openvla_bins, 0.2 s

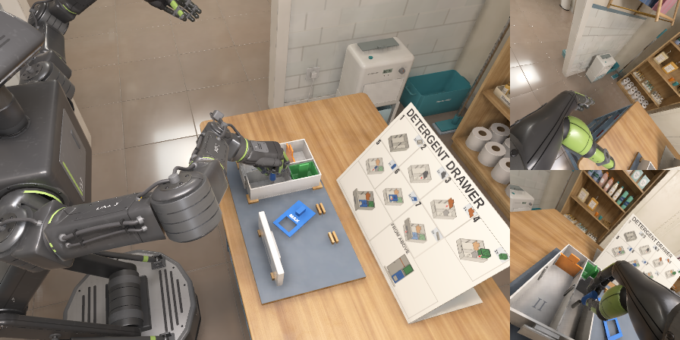R 45 1 1024, 21 58 78, 94 -33 -1, 9, tips 15 34 124, 24 57 125, 6 60 125, -10 43 56, -22 42 51. L -190 -456 1124, 75 65 14, -22 43 -87, 96, tips 15 12 123, 21 -106 124, 4 -106 125, -13 -107 122, -28 -104 102. Base. Camera 892, 0 -63 -78

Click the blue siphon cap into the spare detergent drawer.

128 127 130 128 126 129 0 128 128 128 128 128 128 128 128 128 128 128 128 128 128 128 128 128 128 128 128 128 255 128 128 128 128 128 128 128 128 128 128 128 128 128 128 128 128 128 128
